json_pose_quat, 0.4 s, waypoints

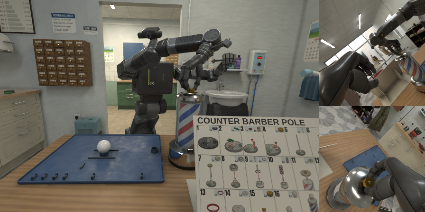R 584 -87 336, 0 0 -100, -7 -100 0, 22, tips 15 28 124, 24 65 125, 6 65 124, -10 43 56, -22 42 51. L 442 269 426, 48 -51 -71, -39 60 -70, 16, tips 15 -31 124, 21 -62 125, 4 -62 126, -12 -62 122, -28 -65 109. Base. Camera 1103 -502 397, -87 45 -22, 45 89 2
{"right": {"position": [0.584, -0.087, 0.336], "rotation": [0.000, -0.999, 0.035, 0.002], "gripper": 0.022, "thumb": [0.015, 0.028, 0.124], "index": [0.024, 0.065, 0.125], "middle": [0.006, 0.065, 0.124], "ring": [-0.010, 0.043, 0.056], "little": [-0.022, 0.042, 0.051]}, "left": {"position": [0.442, 0.269, 0.426], "rotation": [0.161, -0.287, 0.880, -0.342], "gripper": 0.016, "thumb": [0.015, -0.031, 0.124], "index": [0.021, -0.062, 0.125], "middle": [0.004, -0.062, 0.126], "ring": [-0.012, -0.062, 0.122], "little": [-0.028, -0.065, 0.109]}, "base": [0.000, 0.000, 0.000]}

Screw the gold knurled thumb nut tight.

{"right": {"position": [0.584, -0.088, 0.335], "rotation": [-0.002, -0.985, -0.171, 0.003], "gripper": 0.028, "thumb": [0.015, 0.025, 0.125], "index": [0.024, 0.069, 0.125], "middle": [0.006, 0.069, 0.125], "ring": [-0.010, 0.043, 0.055], "little": [-0.021, 0.041, 0.052]}, "left": {"position": [0.443, 0.268, 0.426], "rotation": [0.161, -0.287, 0.880, -0.341], "thumb": [0.015, -0.031, 0.125], "index": [0.021, -0.062, 0.126], "middle": [0.004, -0.062, 0.125]}}
